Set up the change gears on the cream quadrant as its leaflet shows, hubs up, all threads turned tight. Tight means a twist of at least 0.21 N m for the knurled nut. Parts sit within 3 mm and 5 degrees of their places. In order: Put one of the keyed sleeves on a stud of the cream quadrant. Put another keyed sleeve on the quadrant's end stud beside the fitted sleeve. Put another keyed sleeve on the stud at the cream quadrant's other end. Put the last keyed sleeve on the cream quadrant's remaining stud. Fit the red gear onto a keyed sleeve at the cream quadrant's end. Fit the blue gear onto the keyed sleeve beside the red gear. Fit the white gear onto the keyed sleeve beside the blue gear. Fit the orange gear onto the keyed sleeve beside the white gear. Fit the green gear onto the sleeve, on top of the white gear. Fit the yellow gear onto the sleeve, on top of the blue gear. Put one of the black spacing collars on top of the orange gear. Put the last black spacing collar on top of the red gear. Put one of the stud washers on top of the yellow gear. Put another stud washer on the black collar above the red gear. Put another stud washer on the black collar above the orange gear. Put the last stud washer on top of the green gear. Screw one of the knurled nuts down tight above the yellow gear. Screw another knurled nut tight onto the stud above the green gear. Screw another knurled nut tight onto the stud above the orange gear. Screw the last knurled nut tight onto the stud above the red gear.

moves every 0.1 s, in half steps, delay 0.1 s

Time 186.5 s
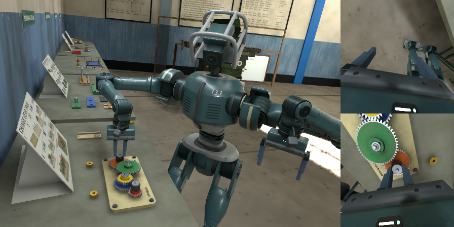C520 R459635477498600500402498478025e426574545 L596602419500600500417500556110e661576440

hold
R500500500
hold
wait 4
R500500500500500500513
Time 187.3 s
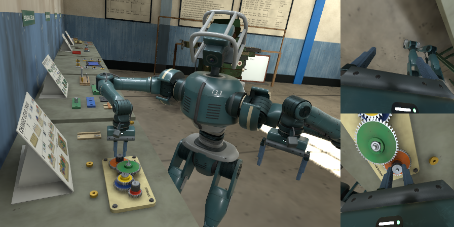C520 R459635477498600500402498478025e426574545 L596602419500600500417500556110e661576440

R498500500
hold
hold
R500500500500500500508
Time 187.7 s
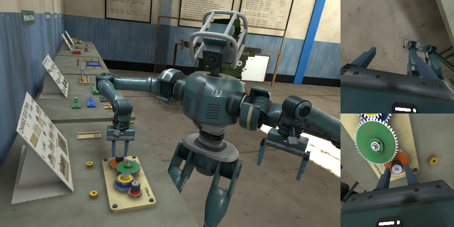C520 R458635477498600500402498478038e426574545 L596602419500600500417500556110e661576440

R499488504
R496472511
R479468534495500497500
R461476563491502495500
